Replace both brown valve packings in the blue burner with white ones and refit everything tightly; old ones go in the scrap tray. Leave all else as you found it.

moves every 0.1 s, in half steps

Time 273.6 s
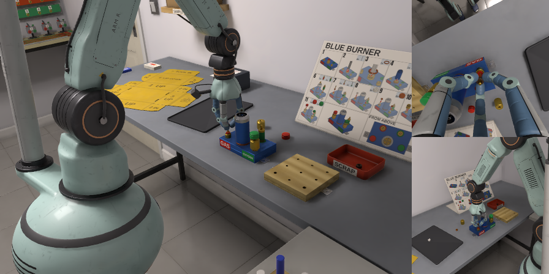C527 R505611498500600500524500597009t500487646i510506646m489506646e462483460

hold
hold
R500498500
hold
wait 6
R500498500
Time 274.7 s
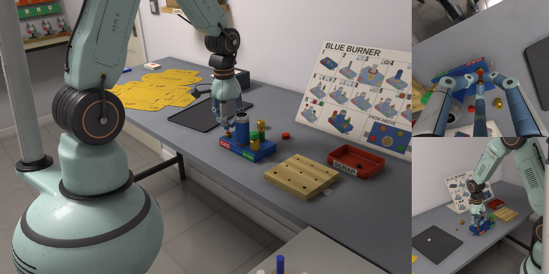C527 R505611498500600500524500597009t500487646i510506646m489506646e462483460

hold
hold
hold
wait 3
R500498500
hold
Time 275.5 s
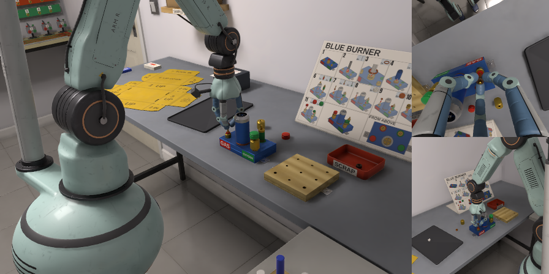C527 R505610498500600500524500597009t500487646i510506646m489506646e462483460

hold
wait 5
R500498500
hold
hold
hold
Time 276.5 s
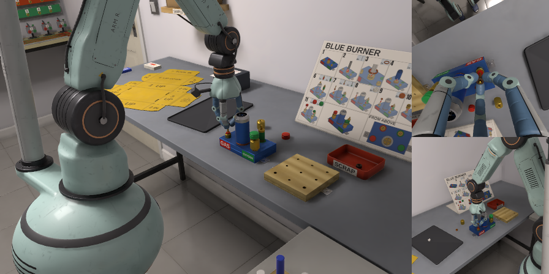C527 R505610498500600500524500597009t500487646i510506646m489506646e462483460

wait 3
R500498500
hold
Rt499508497m512494494
hold
Rt499507496m512493493
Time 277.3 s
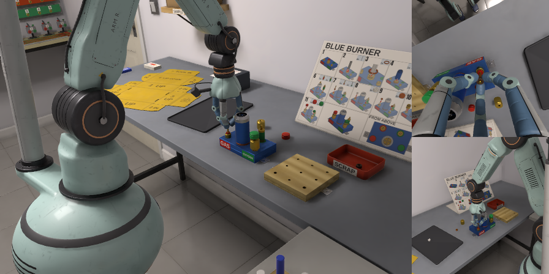C527 R505610498500600500524500597009t500488646i510506646m489507647e462483460

Rt499507496
hold
R499498499
hold
hold
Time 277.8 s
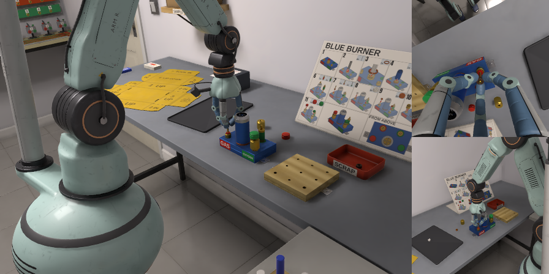C527 R505609498500600500524500597009t500487646i510506646m489506647e461482460

hold
hold
hold
hold
R500498500
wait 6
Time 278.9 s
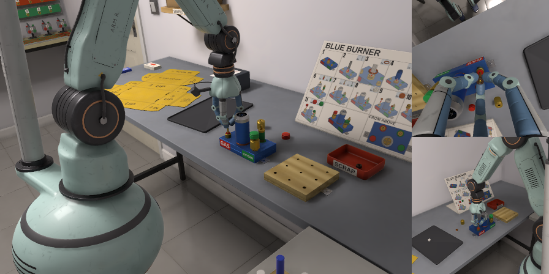C527 R505609498500600500524500597009t500487646i510506646m489506647e461482459

R500498500
hold
hold
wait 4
R500498500
hold
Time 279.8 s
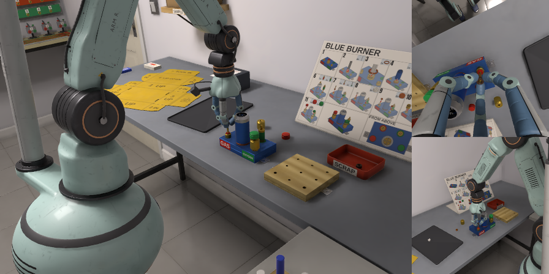C527 R505609498500600500524500597009t500487646i510506646m489506647e461482459

hold
hold
Rt499507497i490497495
hold
hold
R500498500
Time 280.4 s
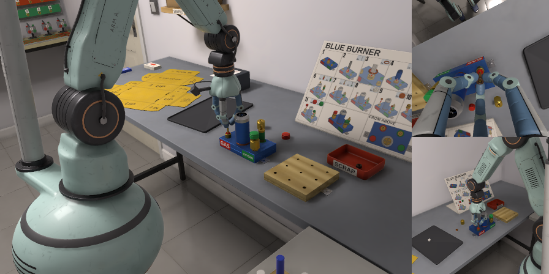C527 R505609498500600500524500597009t500487646i510507646m489506647e461482459

hold
hold
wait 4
R500498500
hold
hold
